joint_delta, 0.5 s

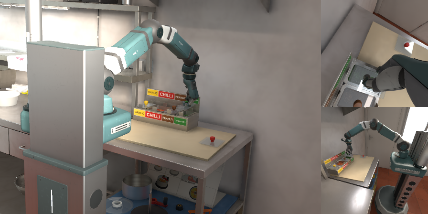R joints 4 55 62 61 104, 722 -17 940, 21 57 -79, -23 -76 -61, 0, tips 36 51 117, 21 42 64, 4 43 115. Torso joints 656. Base. Camera -958 -843 1395, 84 48 -25, 51 -86 5

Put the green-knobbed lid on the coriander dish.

R499528477495501500t495499501i500499501m500499499 B500500500
